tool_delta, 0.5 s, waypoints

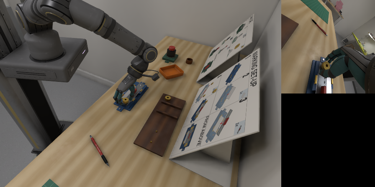R -42 503 514, 1 100 0, -83 1 -55, 34, tips 13 16 105, 18 62 105, 4 62 105. Camera 539, 3 67 74, 100 -4 0

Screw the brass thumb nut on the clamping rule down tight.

R497498499500500345499t500500500i500500500m500500500
